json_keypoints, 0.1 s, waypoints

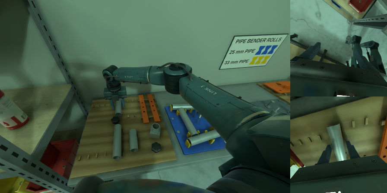R 591 -81 32, 0 0 -100, -25 -97 0, 48. L 201 421 175, 0 0 -100, 8 -100 0, 110. Base. Head -24 40. Camera 107 -34 490, 70 -31 -64, -41 -91 0
{"right": {"points": [590.9, -80.9, 152.0, 599.3, -47.9, 32.0, 582.3, -114.0, 32.1]}, "left": {"points": [200.7, 420.5, 295.1, 206.1, 356.3, 174.8, 195.4, 485.9, 175.4]}, "base": [0.0, 0.0, 0.000], "head": [-0.417, 0.698]}

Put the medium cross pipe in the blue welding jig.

{"right": {"points": [591.3, -81.1, 152.0, 596.4, -59.6, 32.0, 585.4, -102.5, 32.0]}, "left": {"points": [200.9, 420.3, 295.2, 206.2, 356.1, 174.9, 195.5, 485.6, 175.5]}, "base": [-0.4, 0.1, 0.000]}
